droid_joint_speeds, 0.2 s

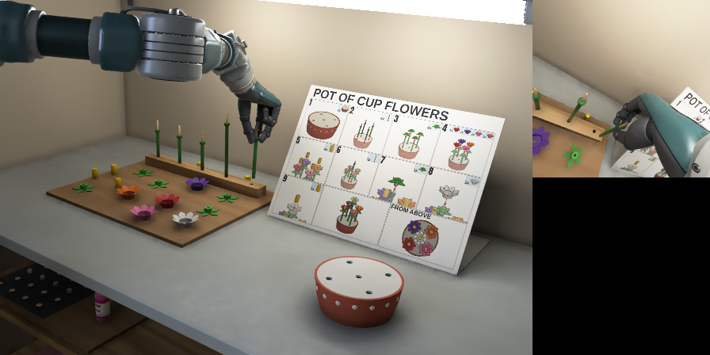R joints 79 75 -88 84 61 -52 48, 583 -498 151, 0 -1 -100, 89 -46 0, 5, tips 15 38 124, 24 57 125, 6 58 125, -10 41 57, -21 40 51. Torso joints 752. Base. Camera -699 -898 543, 90 26 -34, 29 -96 3

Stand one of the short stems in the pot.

[-0.03, 0.54, 0.09, 0.29, 0.21, 0.06, -0.32, 1.00, 0.000, 0.000, 0.000, 0.000, 0.000, 0.000, 0.000, 0.000, 0.000, 0.000, 0.000, 0.000, 0.000, 0.000, 0.000, 0.000, 0.000, 0.000, 0.00]
